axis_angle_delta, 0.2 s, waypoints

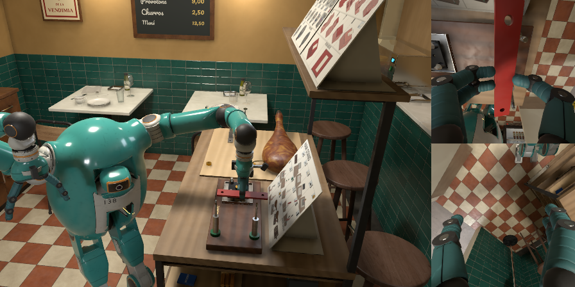R 301 -320 1194, 0 0 -100, 0 100 0, 126, tips 0 -75 146, 12 74 147, -12 74 147. L 527 278 1073, 0 -1 -100, 66 -75 1, 24, tips 0 22 130, 12 -19 131, -12 -19 130. Base. Camera 1229 -524 1767, -66 62 -42, 68 73 1

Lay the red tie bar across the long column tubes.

right position: 0.0 0.0 0.0; index: 0.0 0.0 0.0; middle: 0.0 0.0 0.0
left position: 0.1 -1.4 -0.1; rotation: -0.65 -0.76 0.00 1.0; gripper: 0.9; thumb: 0.0 -1.0 -0.5; index: 0.0 0.7 -0.3; middle: 0.0 0.7 -0.3
base: 0.0 0.0 0.0
